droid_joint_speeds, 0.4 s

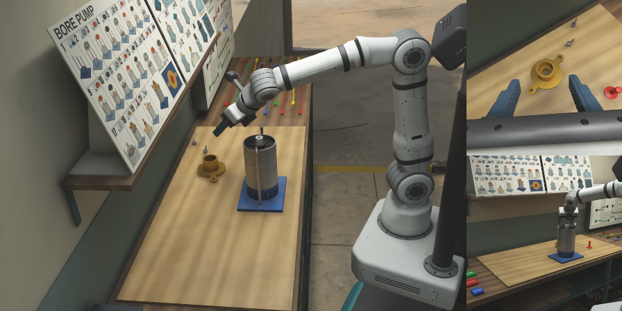R joints -33 1 104 -37 47 -121, 557 201 192, 68 -9 -73, -13 -99 1, 66. Torso joints 280. Base. Camera -178 1280 871, 48 -71 -51, -86 -51 -9

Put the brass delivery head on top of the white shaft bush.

[0.37, 0.43, -0.21, 0.82, -0.22, -1.14, 0.40, 0.000, 0.000, 0.000, 0.000]
